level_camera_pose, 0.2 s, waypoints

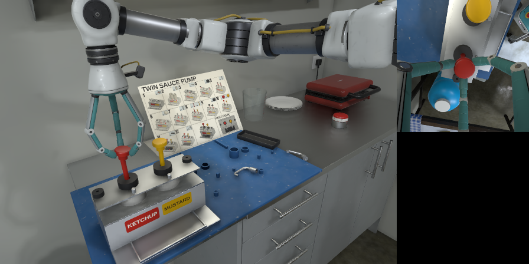R -197 289 520, -2 100 -1, 29 0 -96, 30, tips 0 -20 197, 22 12 198, -16 11 196. Base. Camera 525, -2 43 90, 100 6 0
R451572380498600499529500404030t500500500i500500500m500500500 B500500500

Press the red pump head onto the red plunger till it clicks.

R451578380500600500529500404015t500528491i462480484m533480486
